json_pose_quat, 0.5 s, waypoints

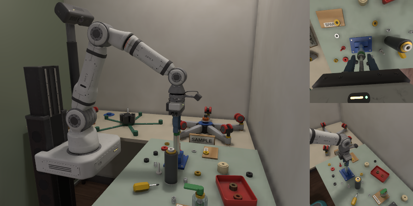R 522 28 158, -1 -1 -100, 0 -100 1, 36. Camera 704 -822 465, -30 93 -22, 95 31 -1
{"arm": {"position": [0.522, 0.028, 0.158], "rotation": [0.003, 1.000, 0.002, -0.004], "gripper": 0.036}}

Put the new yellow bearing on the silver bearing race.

{"arm": {"position": [0.529, 0.034, 0.240], "gripper": 0.040}}
